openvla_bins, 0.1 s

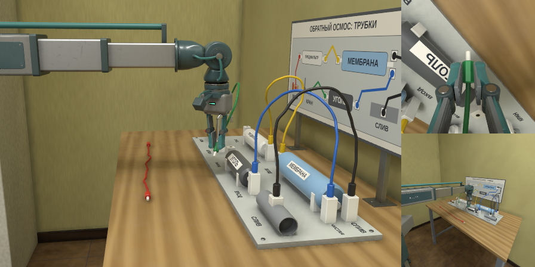R 43 24 1045, 1 97 26, -89 -10 44, 13. Base. Camera 1209, 1 -97 -22

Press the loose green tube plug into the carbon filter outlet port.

132 124 138 141 132 122 0 128 128 128
